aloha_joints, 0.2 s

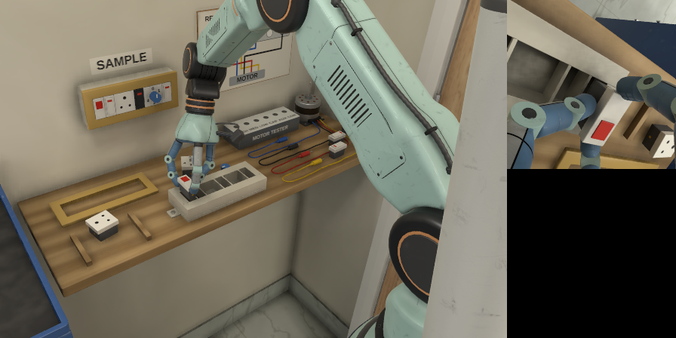R joints 18 41 82 21 67 -107, 497 -90 912, -17 35 -92, 23 92 31, 30, tips 0 -4 144, 28 15 146, -28 15 146. Torso joints 278. Base. Camera -56 456 1470, 49 -67 -56, -79 -61 5
[0.310, 0.721, 1.437, 0.358, 1.164, -1.874, 0.21, 0.000, -0.004, 0.144, 0.028, 0.015, 0.146, -0.028, 0.015, 0.146, 0.278, 0.000, 0.000, 0.000]

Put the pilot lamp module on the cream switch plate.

[0.309, 0.730, 1.439, 0.360, 1.151, -1.878, 0.10, 0.000, 0.002, 0.141, 0.012, 0.008, 0.140, -0.011, 0.008, 0.140, 0.278, 0.000, 0.000, 0.000]
